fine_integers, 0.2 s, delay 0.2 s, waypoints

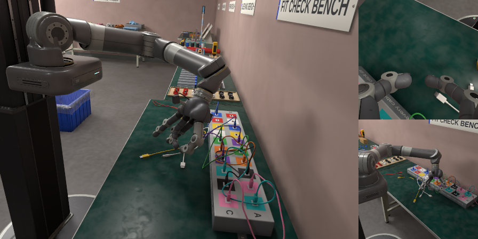R 535 -73 859, -26 -48 -84, -68 70 -19, 22, tips 0 -24 158, 30 124 157, 0 22 160, -30 123 158. Base. Camera 689 -799 1280, -20 90 -39, 97 24 6
53512,-7309,85853,9335,-24899,5156,2223,0,-2378,15835,3034,12428,15685,0,2175,15994,-3034,12341,15817,0,0,0

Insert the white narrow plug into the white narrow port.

52655,-3926,87173,8343,-24203,3933,2252,0,-2415,15757,3034,12432,15680,0,2235,16011,-3034,12609,15551,3,2,9
